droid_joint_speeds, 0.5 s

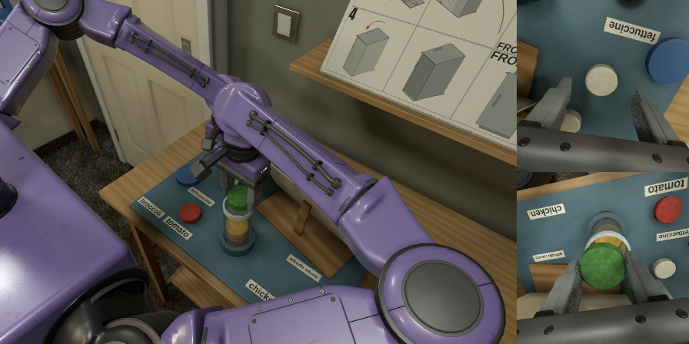R joints 119 46 80 125 -33 -107 108, 372 -115 199, 0 -1 -100, -4 100 -1, 53. L joints 127 11 49 94 -31 -72 85, 486 32 106, 0 0 -100, -10 99 0, 75. Torso joints 747. Base. Camera 75 -360 682, 56 39 -73, 63 -77 7

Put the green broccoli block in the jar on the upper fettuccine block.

[-0.01, -0.02, 0.00, -0.02, -0.01, 0.01, 0.00, 0.45, -0.07, -0.03, -0.06, -0.05, -0.04, 0.09, -0.02, 0.20, 0.000, 0.000, 0.000, 0.000]
